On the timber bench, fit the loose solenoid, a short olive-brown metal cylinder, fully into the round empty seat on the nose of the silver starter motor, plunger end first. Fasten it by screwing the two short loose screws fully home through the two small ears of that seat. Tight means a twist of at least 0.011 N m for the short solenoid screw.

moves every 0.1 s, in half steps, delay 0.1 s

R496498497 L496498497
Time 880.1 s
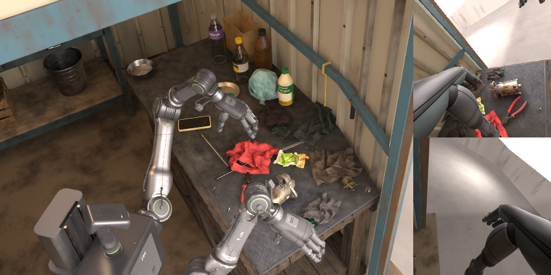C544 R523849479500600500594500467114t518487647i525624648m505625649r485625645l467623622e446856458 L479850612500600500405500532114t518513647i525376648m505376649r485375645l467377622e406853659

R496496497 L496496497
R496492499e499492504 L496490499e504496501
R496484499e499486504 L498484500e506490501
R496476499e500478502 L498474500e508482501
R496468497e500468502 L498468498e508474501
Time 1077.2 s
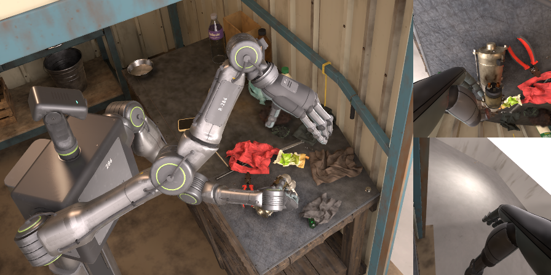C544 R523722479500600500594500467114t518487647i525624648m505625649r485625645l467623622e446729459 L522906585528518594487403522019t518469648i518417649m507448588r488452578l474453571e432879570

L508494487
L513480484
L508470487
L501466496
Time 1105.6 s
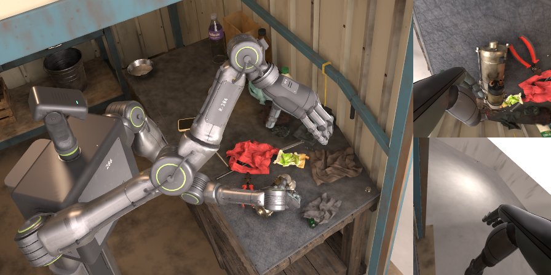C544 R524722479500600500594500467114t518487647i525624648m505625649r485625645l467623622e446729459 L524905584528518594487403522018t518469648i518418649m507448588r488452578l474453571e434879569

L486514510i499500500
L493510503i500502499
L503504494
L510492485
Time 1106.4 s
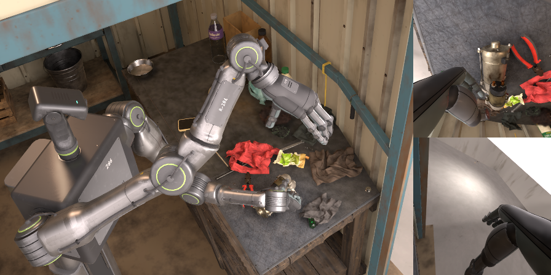C544 R524722479500600500594500467114t518487647i525624648m505625649r485625645l467623622e446729459 L525903582528518594487403522018t518469648i518420649m507448588r488452578l474453571e436878568

L486462512
L481476517
L479490517
L488506510
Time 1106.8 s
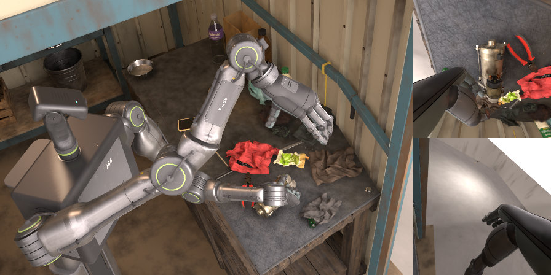C544 R523722479500600500594500467114t518487647i525624648m505625649r485625645l467623622e446729459 L523898585528518594487403522018t518469648i518420649m507448588r488452578l474453571e435878571

L496516499
L505518491
L508516487
L506518489
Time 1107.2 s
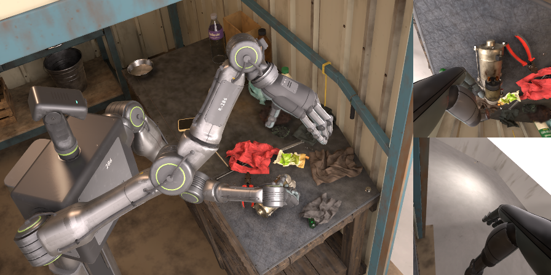C544 R523722479500600500594500467114t518487647i525624648m505625649r485625645l467623622e446729459 L524901584528518594487403522016t518469648i518422648m507448588r488452578l474453571e434878570

L501518494i500496501
L496520501i500496501
L491518507
L486516510
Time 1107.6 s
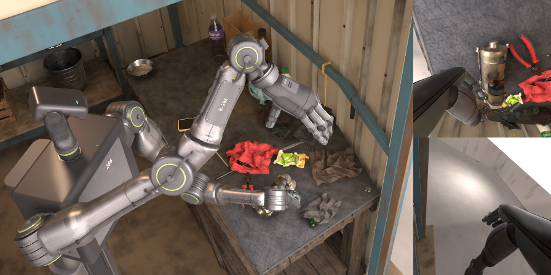C544 R524722479500600500594500467114t518487647i525624648m505625649r485625645l467623622e446729459 L524905584528518594487403522018t518469648i518418649m507448588r488452578l474453571e434879569

L486514510i499500500
L493510503i500501500
L503504494
L510492485i500501500
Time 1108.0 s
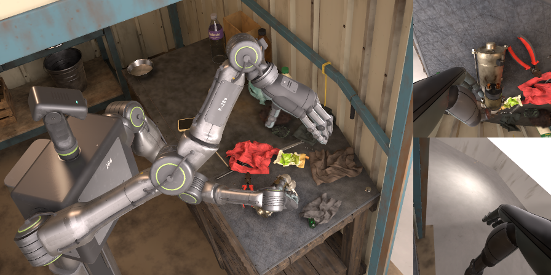C544 R523722479500600500594500467114t518487647i525624648m505625649r485625645l467623622e446729459 L523907585528518594487403522018t518469648i518419649m507448588r488452578l474453571e432879570

L515478480
L513464484
L508454489
L496454501
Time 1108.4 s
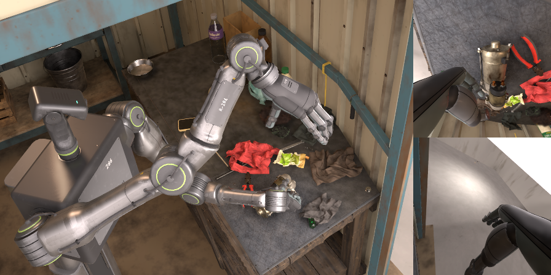C544 R524722479500600500594500467114t518487647i525624648m505625649r485625645l467623622e446729459 L526903582528518594487403522018t518469648i518419649m507448588r488452578l474453571e436878568

L486462510
L481476517
L481492517
L488506510
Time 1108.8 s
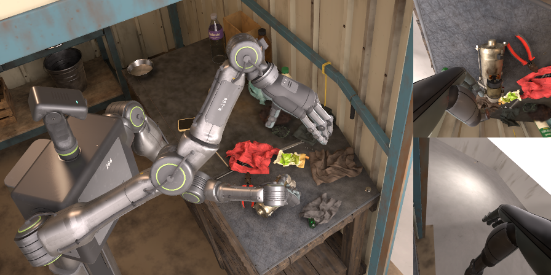C544 R523722479500600500594500467114t518487647i525624648m505625649r485625645l467623622e446729459 L523898585528518594487403522018t518469648i518419649m507448588r488452578l474453571e435878571

L496516499
L503518492
L508516487
L506518489
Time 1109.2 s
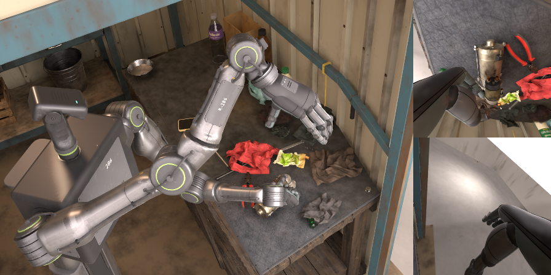C544 R523722479500600500594500467114t518487647i525624648m505625649r485625645l467623622e446729459 L524901584528518594487403522016t518469648i518423649m507448588r488452578l474453571e434878570

L503518494i499495501
L496520501
L491518509i499497500
L484518510
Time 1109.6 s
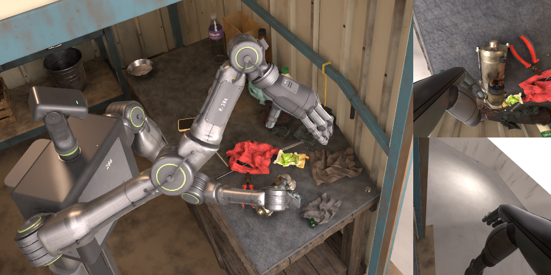C544 R524722479500600500594500467114t518487647i525624648m505625649r485625645l467623622e446729459 L524905584528518594487403522018t518469648i518418650m507448588r488452578l474453571e434879570

L486514510i500500499
L493510503i500501500
L503504494
L510492485
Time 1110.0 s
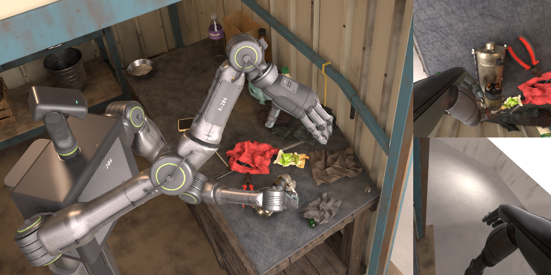C544 R523722479500600500594500467114t518487647i525624648m505625649r485625645l467623622e446729459 L523907585528518594487403522018t518469648i518419649m507448588r488452578l474453571e433879570

L515480480
L511478483
L506484489
hold
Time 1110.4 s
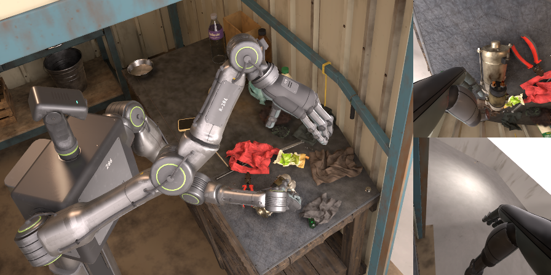C544 R524722479500600500594500467114t518487647i525624648m505625649r485625645l467623622e446729459 L525905583528518594487403522018t518469648i518419649m507448588r488452578l474453571e435878568

hold
hold
hold
L498482498
L498468498
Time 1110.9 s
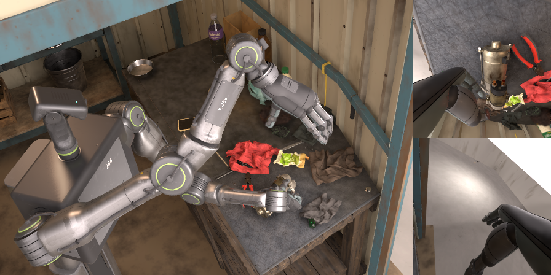C544 R524722479500600500594500467114t518487647i525624648m505625649r485625645l467623622e446729459 L525904583528518594487403522018t518469648i518419649m507448588r488452578l474453571e435878568

L493458505
L486462512
L481476517
L481492517
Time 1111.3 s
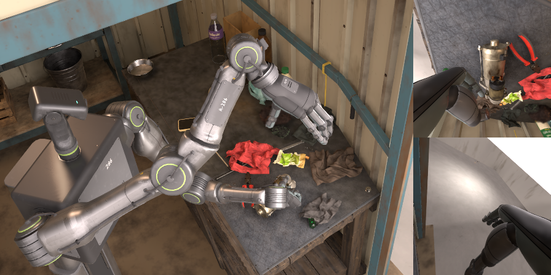C544 R524722479500600500594500467114t518487647i525624648m505625649r485625645l467623622e446729459 L525899583528518594487403522018t518469648i518419649m507448588r488452578l474453571e435878570

L488506510
L496514499
L505518491
L508518487
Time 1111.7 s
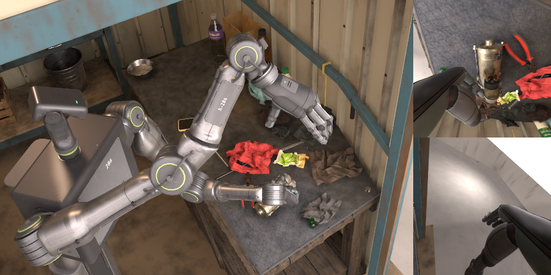C544 R523722479500600500594500467114t518487647i525624648m505625649r485625645l467623622e446729459 L523900585528518594487403522017t518469648i518421649m507448588r488452578l474453571e434879571

L506518489
L501518494i500496501
L496518501
L489518506i500497500
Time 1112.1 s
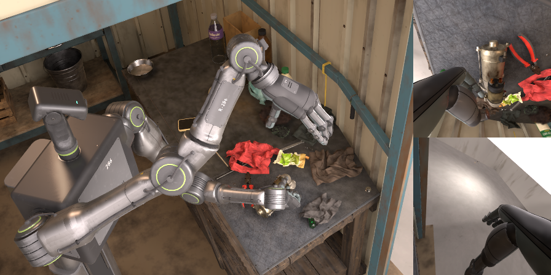C544 R524722478500600500594500467114t518487647i525624648m505625649r485625645l467623622e446729459 L525903584528518594487403522018t518469648i518420649m507448588r488452578l474453571e434878569

L486518512
L486516512
L493510503i499501500
L503504494i500502500
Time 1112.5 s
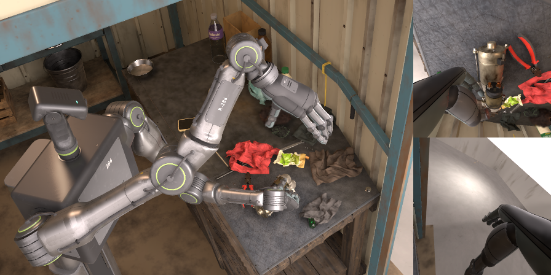C544 R523722479500600500594500467114t518487647i525624648m505625649r485625645l467623622e446729459 L523906585528518594487403522018t518469648i518418649m507448588r488452578l474453571e432879571

L511490483
L515478480i500501500
L513464482
L508456489
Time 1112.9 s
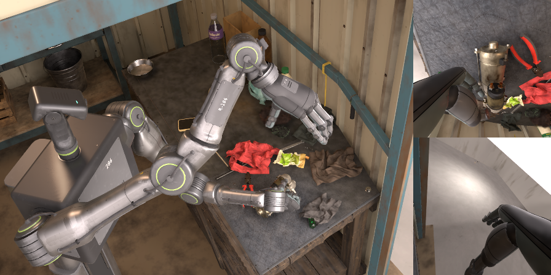C544 R524722479500600500594500467114t518487647i525624648m505625649r485625645l467623622e446729459 L525905583528518594487403522018t518469648i518419649m507448588r488452578l474453571e435878569

L496454501
L486462512
L481476517
L481490517
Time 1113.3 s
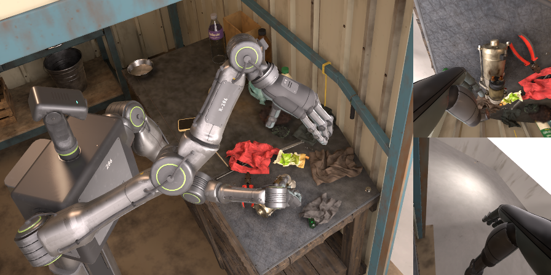C544 R524722479500600500594500467114t518487647i525624648m505625649r485625645l467623622e446729459 L525899584528518594487403522018t518469648i518419649m507448588r488452578l474453571e435878570

L488506510
L496514499
L505518491
L508518487
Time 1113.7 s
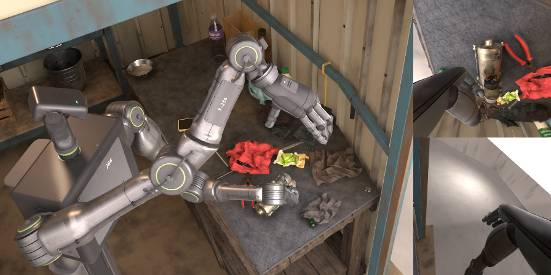C544 R523722479500600500594500467114t518487647i525624648m505625649r485625645l467623622e446729459 L523900585528518594487403522016t518469648i518422649m507448588r488452578l474453571e434879571

L506518489
L501518494i499495501
L496520501
L491520507i499496500
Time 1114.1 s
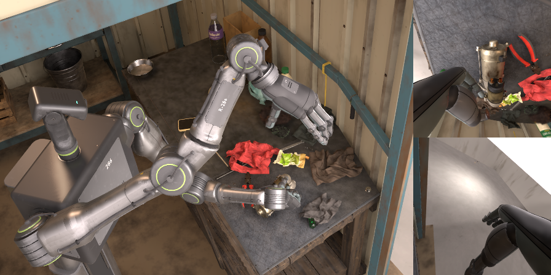C544 R524722478500600500594500467114t518487647i525624648m505625649r485625645l467623622e446729459 L525903584528518594487403522017t518469648i518420649m507448588r488452578l474453571e435878569

L486518510
L486514510i500500499
L493510503i500501500
L501504494i500502500
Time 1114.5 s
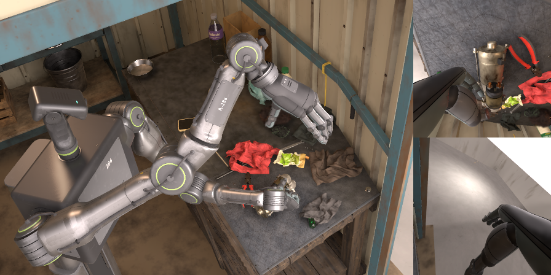C544 R523722479500600500594500467114t518487647i525624648m505625649r485625645l467623622e446729459 L523906585528518594487403522018t518469648i518418649m507448588r488452578l474453571e432879571

L510490485
L515476480
L513462482
L508456489
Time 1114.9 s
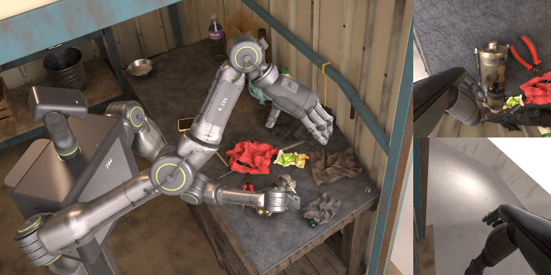C544 R524722479500600500594500467114t518487647i525624648m505625649r485625645l467623622e446729459 L525905583528518594487403522018t518469648i518419649m507448588r488452578l474453571e435878569

L496456501
L486462512
L481476517
L481490517
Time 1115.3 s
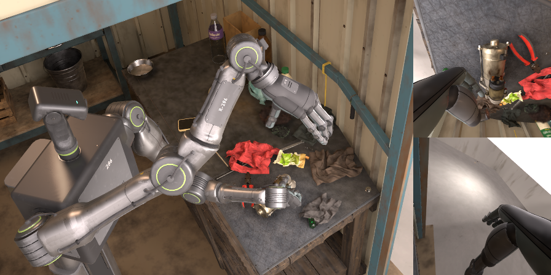C544 R524722479500600500594500467114t518487647i525624648m505625649r485625645l467623622e446729459 L525899584528518594487403522018t518469648i518419649m507448588r488452578l474453571e435878570

L488506510
L496516499
L505518491
L508518487
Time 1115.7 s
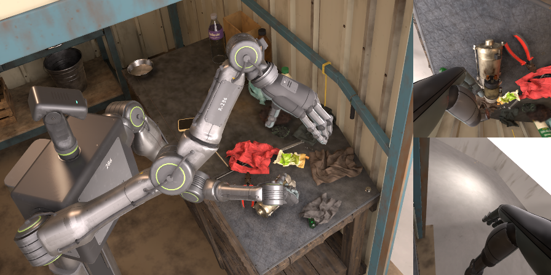C544 R523722479500600500594500467114t518487647i525624648m505625649r485625645l467623622e446729459 L523900585528518594487403522016t518469648i518422649m507448588r488452578l474453571e434878571

L506516489i499496501
L501518494
L496518501i500496501
L491520509
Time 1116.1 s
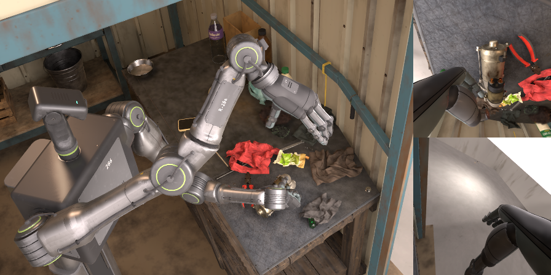C544 R524722479500600500594500467114t518487647i525624648m505625649r485625645l467623622e446729459 L525903584528518594487403522018t518469648i518419649m507448588r488452578l474453571e435878569

L486518512
L486514510i499500500
L493510503i500501500
L501504494
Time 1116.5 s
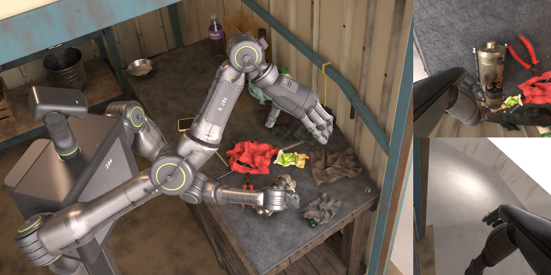C544 R523722479500600500594500467114t518487647i525624648m505625649r485625645l467623622e446729459 L523906586528518594487403522018t518469648i518418650m507448588r488452578l474453571e432879571

L511492483
L515476480
L513462482
L508454489
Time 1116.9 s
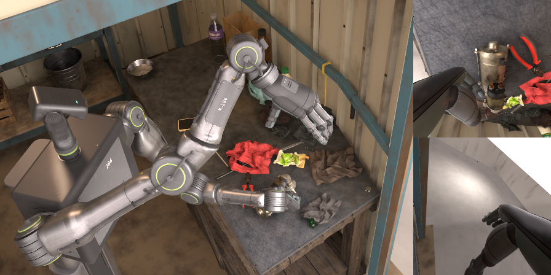C544 R524722479500600500594500467114t518487647i525624648m505625649r485625645l467623622e446729459 L525905583528518594487403522018t518469648i518419650m507448588r488452578l474453571e435878569

L496456501
L486462512
L481476517
L481490517
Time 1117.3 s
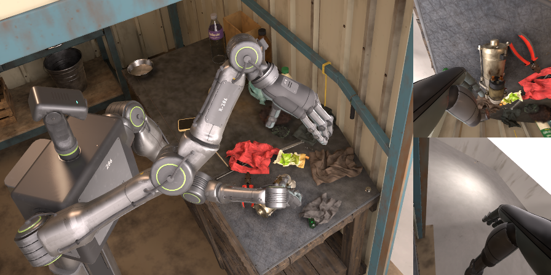C544 R524722479500600500594500467114t518487647i525624648m505625649r485625645l467623622e446729459 L525899584528518594487403522018t518469648i518419650m507448588r488452578l474453571e435878570

L488506510
L496516499
L505518491
L508518487
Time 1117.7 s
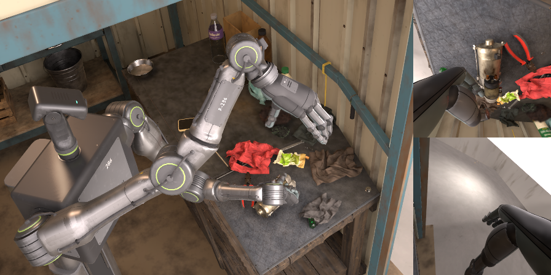C544 R523722479500600500594500467114t518487647i525624648m505625649r485625645l467623622e446729459 L523900585528518594487403522016t518469648i519422649m507448588r488452578l474453571e434878571

L506518489i499496500
L501518494i499495500
L496520501i499495500
L491520507i499496501
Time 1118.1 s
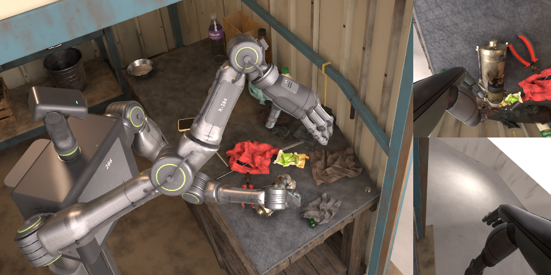C544 R524722478500600500594500467114t518487647i525624648m505625649r485625645l467623622e446729459 L525903584528518594487403522017t518469648i518420649m507448588r488452578l474453571e435878570

L486518510
L486514510i499500500
L493510503i500502500
L501504494
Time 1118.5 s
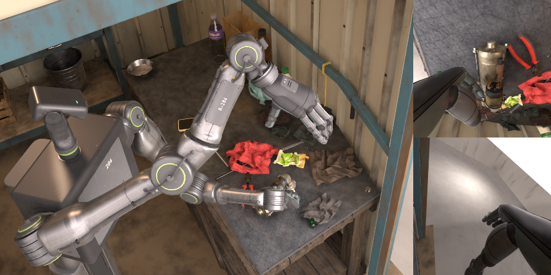C544 R523722479500600500594500467114t518487647i525624648m505625649r485625645l467623622e446729459 L523906585528518594487403522018t518469648i517418649m507448588r488452578l474453571e433879571

L510492485
L515480480
L513478484
hold
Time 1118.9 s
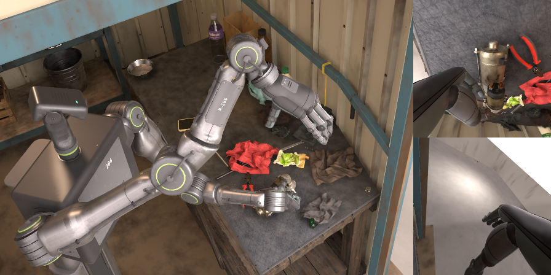C544 R524722479500600500594500467114t518487647i525624648m505625649r485625645l467623622e446729459 L525906584528518594487403522018t518469648i518419650m507448588r488452578l474453571e435878569

hold
hold
hold
hold
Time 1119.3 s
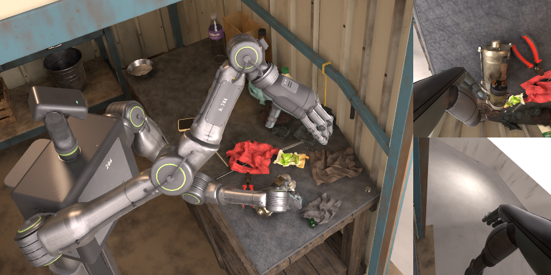C544 R523722479500600500594500467114t518487647i525624648m505625649r485625645l467623622e446729459 L526904583528518594487403522018t518469648i518419650m507448588r488452578l474453571e436878569

L498482498
L496468497
L491458503
L484462510
